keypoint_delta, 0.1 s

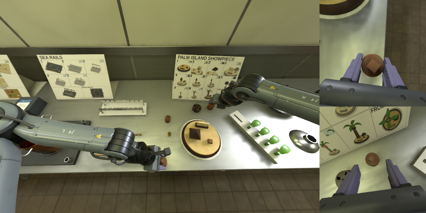R 351 538 392, 14 88 46, 96 0 -29, 58. L 16 585 70, 48 87 -4, -7 0 -100, 45. Base. Camera 635, 0 83 56, 100 0 0

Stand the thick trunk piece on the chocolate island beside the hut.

R500500500 L507469497502499511497499499
